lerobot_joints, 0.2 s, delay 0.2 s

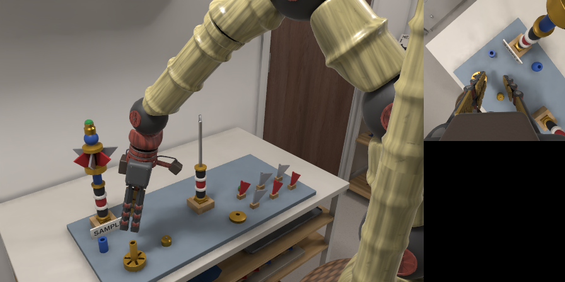R joints -25 11 24 102 12 32 -41, 536 272 900, 12 18 -98, 84 -55 1, 44. Torso joints 139. Base. Camera -172 520 1471, 74 -51 -44, -56 -83 1
{"j1.pos": -25.2, "j2.pos": 10.8, "j3.pos": 24.4, "j4.pos": 102.0, "j5.pos": 11.9, "j6.pos": 32.2, "j7.pos": -41.1, "grip.pos": 33, "t1.pos": 139.2, "forward.pos": 0.0, "left.pos": 0.0, "turn_left.pos": 0.0}

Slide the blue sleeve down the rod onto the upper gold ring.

{"j1.pos": -29.7, "j2.pos": 21.3, "j3.pos": 22.5, "j4.pos": 91.4, "j5.pos": 7.8, "j6.pos": 35.8, "j7.pos": -34.8, "grip.pos": 33, "t1.pos": 139.2, "forward.pos": -0.1, "left.pos": 0.2, "turn_left.pos": 0.0}
